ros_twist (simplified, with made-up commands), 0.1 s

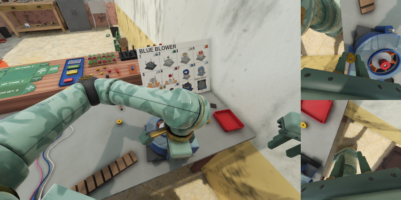R 390 -321 175, 0 0 -100, -30 -95 0, 34. L 318 -7 133, 0 0 -100, 95 32 0, 23. Base. Head 15 46. Camera 155 21 525, 67 18 -72, 26 -97 0

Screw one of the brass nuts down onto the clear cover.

right_twist: {linear: {x: 0.000, y: 0.000, z: 0.000}, angular: {x: 0.00, y: 0.00, z: 0.00}}
right_gripper: {position: 0.034}
left_twist: {linear: {x: 0.002, y: 0.003, z: -0.001}, angular: {x: 0.00, y: 0.00, z: -1.36}}
left_gripper: {position: 0.000}
cmd_vel: {linear: {x: 0.000, y: 0.000}, angular: {z: 0.00}}
head: {pan: 0.00, tilt: 0.00}
